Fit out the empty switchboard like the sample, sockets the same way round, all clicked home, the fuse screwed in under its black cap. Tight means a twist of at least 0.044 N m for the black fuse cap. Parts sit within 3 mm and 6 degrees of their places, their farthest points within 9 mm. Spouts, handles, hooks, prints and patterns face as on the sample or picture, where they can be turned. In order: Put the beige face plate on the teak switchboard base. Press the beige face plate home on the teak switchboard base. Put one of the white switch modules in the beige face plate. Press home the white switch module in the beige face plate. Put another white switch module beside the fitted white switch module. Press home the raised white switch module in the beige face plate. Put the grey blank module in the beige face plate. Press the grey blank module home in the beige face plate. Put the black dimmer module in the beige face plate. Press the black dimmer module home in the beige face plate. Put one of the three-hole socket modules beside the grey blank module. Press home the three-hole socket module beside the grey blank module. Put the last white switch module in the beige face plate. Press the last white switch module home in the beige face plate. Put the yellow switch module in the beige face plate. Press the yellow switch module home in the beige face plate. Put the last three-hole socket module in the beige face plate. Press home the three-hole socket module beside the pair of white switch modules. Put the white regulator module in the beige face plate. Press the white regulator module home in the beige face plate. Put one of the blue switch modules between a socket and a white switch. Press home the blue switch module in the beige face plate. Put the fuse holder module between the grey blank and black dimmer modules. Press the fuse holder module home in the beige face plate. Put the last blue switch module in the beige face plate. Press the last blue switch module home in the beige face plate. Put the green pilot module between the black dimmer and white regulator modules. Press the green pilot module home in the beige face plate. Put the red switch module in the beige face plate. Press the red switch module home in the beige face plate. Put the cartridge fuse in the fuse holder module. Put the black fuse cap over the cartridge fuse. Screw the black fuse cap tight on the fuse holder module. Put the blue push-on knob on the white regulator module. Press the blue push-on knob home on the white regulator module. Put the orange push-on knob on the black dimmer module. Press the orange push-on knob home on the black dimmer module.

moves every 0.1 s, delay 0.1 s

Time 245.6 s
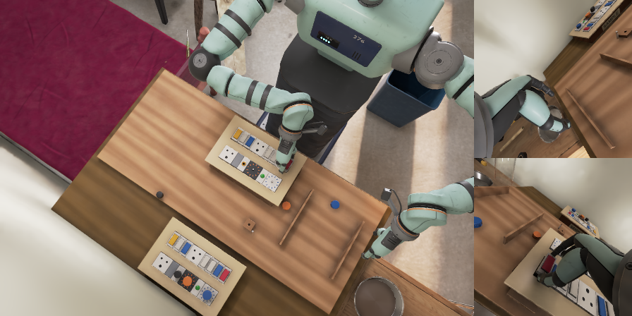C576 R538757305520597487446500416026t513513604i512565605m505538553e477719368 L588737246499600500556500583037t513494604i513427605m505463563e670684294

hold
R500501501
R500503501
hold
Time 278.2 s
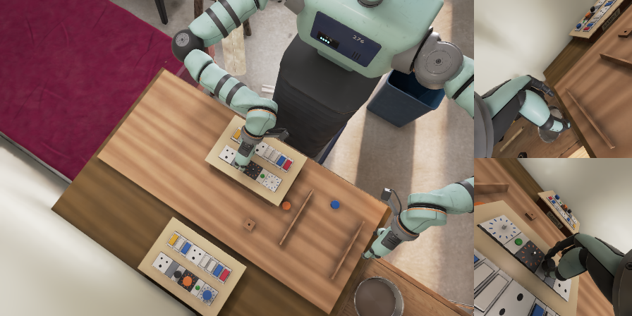C576 R505756306500600499445499417004t506527604i520549605m506538558e466715380 L588737246499600500556500583037t513494604i513427605m505463563e670684294

Rt509511496i496490496
Rt508512496
hold
Rt502499500i498502500
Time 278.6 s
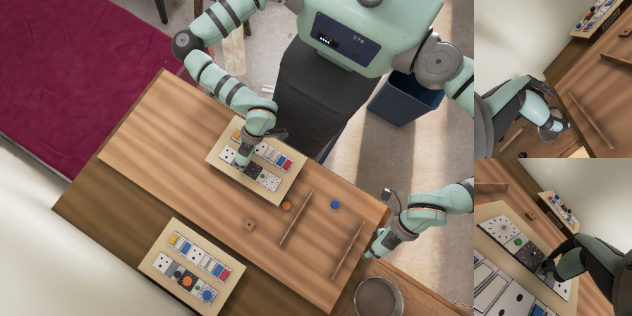C576 R505756306500600499445499417007t513525604i514552605m506538558e466715380 L588737246499600500556500583037t513494604i513427605m505463563e670684294

Rt501495500i498505500
Rt500495500
Rt495497500i504502500
Rt489501500i509499500
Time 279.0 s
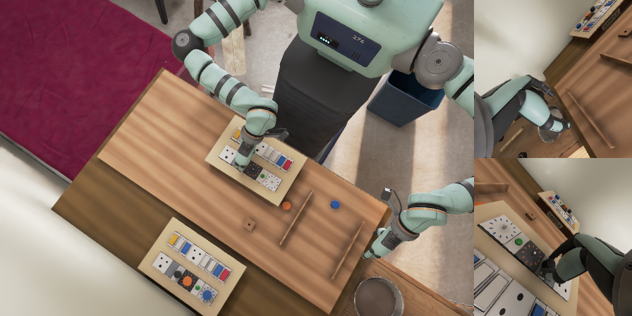C576 R506756306500600499445499417013t514521604i512556605m506538558e466715380 L588737246499600500556501583037t513494604i513427605m505463563e670684294

Rt487505500i512495500
Rt490507499i509493499
Rt497508499i503492499
Rt505510499i497490498
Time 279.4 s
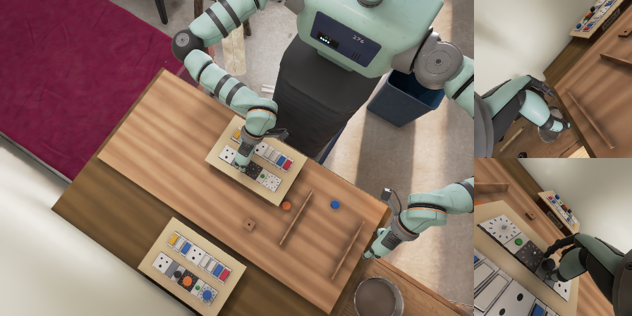C576 R505756306500600499445499417006t500526604i525551605m506538558e466715380 L588737246499600500556500583037t513494604i513427605m505463563e670684294

Rt509512499i494488497
Rt510508499i495492497
Rt510507499
Rt510507498i496493497
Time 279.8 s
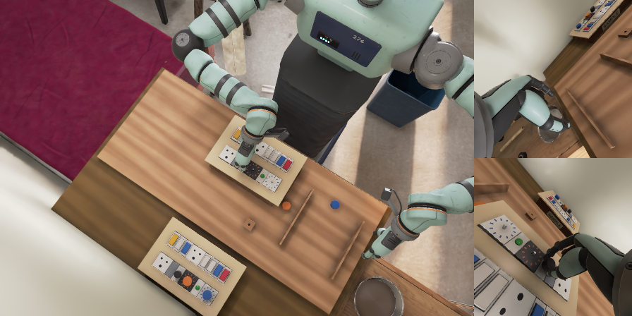C576 R506756306500600499445499417001t503529604i522547605m506538558e466715380 L588737246499600500556501583037t513494604i513427605m505463563e670684294

Ri495493496
Rt510509497
Rt510510496i495491496
Rt509511496i496490496
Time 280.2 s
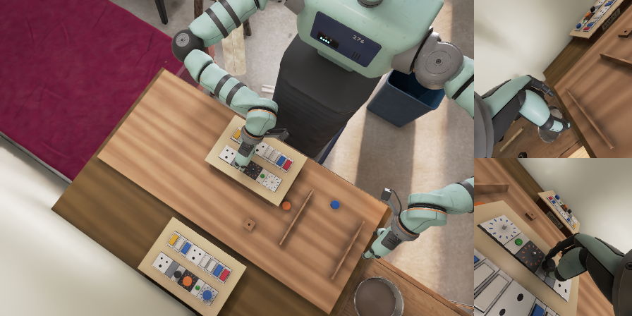C576 R506756306500600499445499417005t508526604i519550605m506538558e466715380 L588737246499600500556500583037t513494604i513427605m505463563e670684294

Rt508512496
Ri499489496
Rt502500499i498501500
Rt501496499i499504500
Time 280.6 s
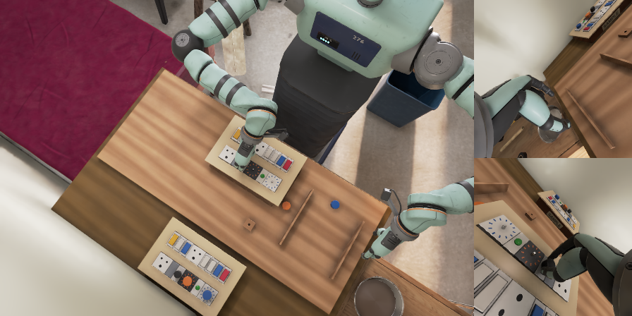C576 R505756306500600499445499417007t514525604i513552605m506538558e466715380 L588737246500600500556500583037t513494604i513427605m505463563e670684294

Rt500495500i499504500
Rt497496500i502503500
Rt492499500i507500500
Rt487504500i511496500
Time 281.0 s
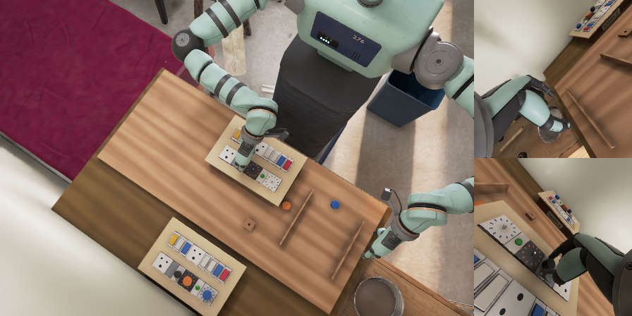C576 R506756306500600499445499417014t512521604i514557605m506538558e466715380 L588737246499600500556501583037t513494604i513427605m505463563e670684294

Rt488506500i511494500
Rt494507500i506493499
Rt502509499i499491498
Rt508512499i494488497
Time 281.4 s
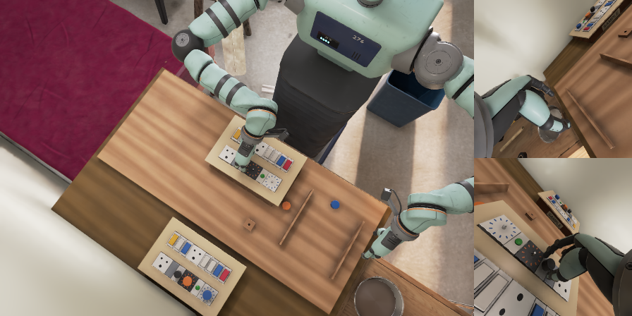C576 R505756306500600499445499417005t500527604i526550605m506538558e466715380 L588737246499600500556500583037t513494604i513427605m505463563e670684294

Rt509512498i494489496
Rt510508499i496493498
Ri496493497
Rt510508498i495493497
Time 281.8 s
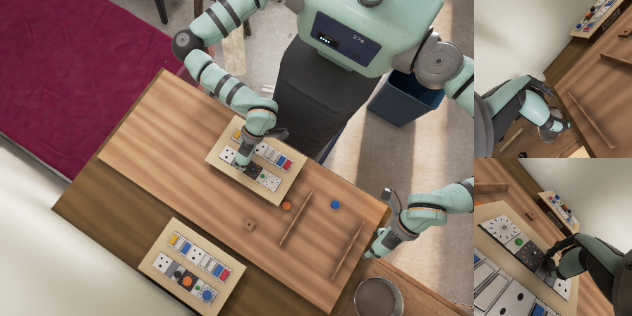C576 R506756306500600499445499417001t503529604i523547605m506538558e466715380 L588737246499600500556501583037t513494604i513427605m505463563e670684294

Rt510508497
Rt510509496i495492496
Rt509511496i495491496
Rt509512496
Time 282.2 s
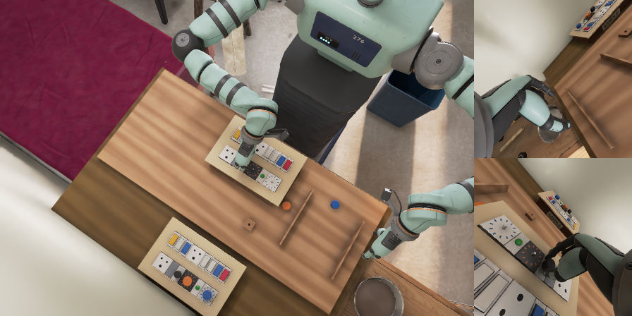C576 R506756306500600499445499417006t508526604i518550605m506538558e466715380 L588737246499600500556500583037t513494604i513427605m505463563e670684294

hold
hold
Rt501498500i498502500
Rt500495500i498505500
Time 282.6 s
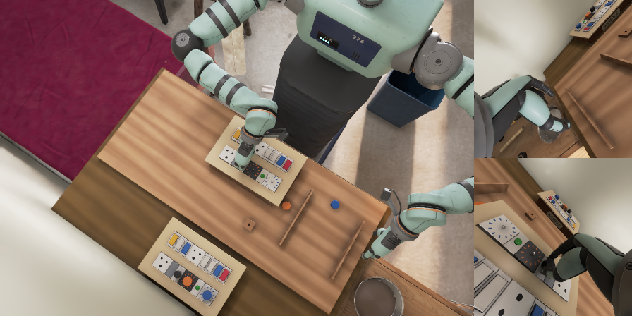C576 R505756306500600499445499417007t514525604i514553605m506538558e466715380 L588737246499600500556500583037t513494604i513427605m505463563e670684294

Rt499495499i500504499
Rt494497499i505502499
Rt489501500i510498500
Rt487505500i512495500
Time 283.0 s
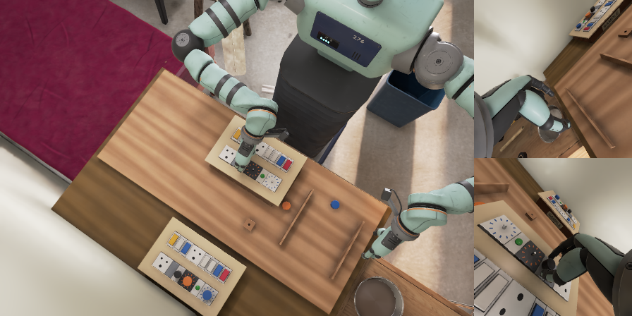C576 R506756306500600499445499417014t510521604i516557605m506538558e466715380 L588737246499600500556500583037t513494604i513427605m505463563e670684294

Rt491507500i508493500
Rt499509500i502492499
Rt506511499i496489498
Rt509512498i493488496
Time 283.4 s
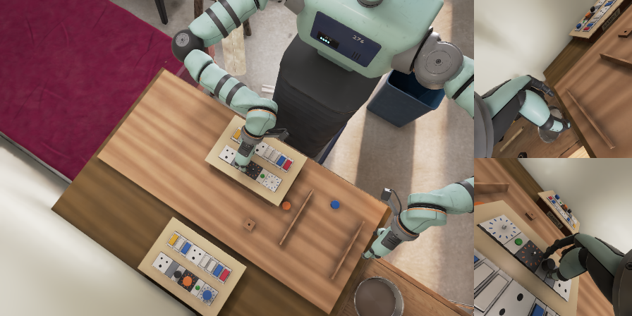C576 R505756306500600499445499417002t501528604i525548604m506538558e466715380 L588737246499600500556500583037t513494604i513427605m505463563e670684294

Rt510508499i495492498
Ri496493497
Rt510507498i496493497
Rt510508497i495493496
